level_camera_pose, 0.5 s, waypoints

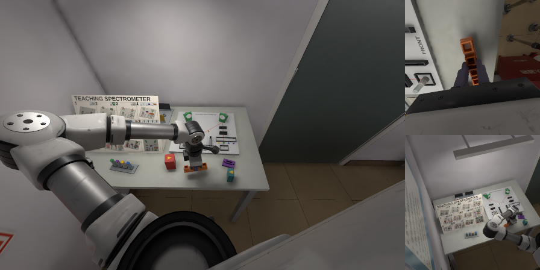R -32 587 339, 0 100 0, 16 0 -99, 19. Base. Head -20 48. Camera 655, 0 74 67, 100 0 0
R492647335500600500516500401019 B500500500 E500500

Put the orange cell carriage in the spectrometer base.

R520643369501600500501500400010
